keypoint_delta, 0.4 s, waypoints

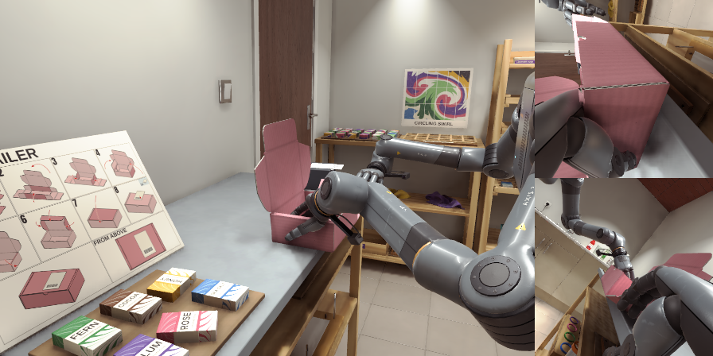R 301 366 1185, -33 76 -56, -39 -65 -65, 49, tips 17 14 124, 26 79 125, 6 80 125, -15 79 121. L 56 354 888, -69 67 27, -37 0 -93, 4, tips 16 -36 123, 24 -56 123, 6 -57 123, -14 -59 120. Base. Camera 1240, 0 24 97, 100 1 0

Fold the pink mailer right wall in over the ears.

R453449479502503504498498498t500500500i500500500m500501500r500500500 L503506501501499506498499498t504478492i500506498m500505497r500501500 B500500500
